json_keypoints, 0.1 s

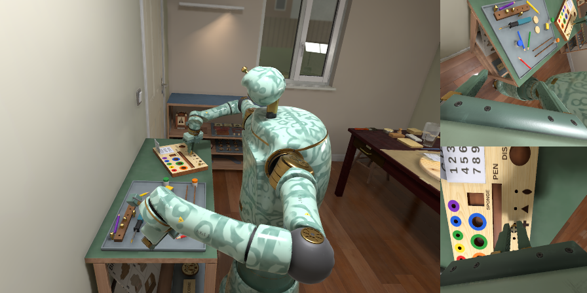R 359 -531 66, 12 -16 -98, -77 -63 1, 14. L 425 296 220, 2 -60 -80, -68 -59 43, 105. Base. Camera 367 873 735, -11 -90 -41, -99 10 6
{"right": {"points": [345.1, -512.7, 183.8, 372.6, -520.6, 66.0, 346.1, -542.2, 66.2]}, "left": {"points": [422.3, 369.0, 315.6, 382.0, 259.4, 247.1, 467.3, 333.4, 193.0]}, "base": [0.0, 0.0, 0.000]}

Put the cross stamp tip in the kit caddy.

{"right": {"points": [344.1, -513.1, 181.1, 371.6, -522.1, 63.6, 346.7, -542.5, 63.7]}, "left": {"points": [422.2, 369.0, 315.6, 382.0, 259.4, 247.1, 467.2, 333.4, 193.0]}, "base": [0.0, -0.1, 0.000]}
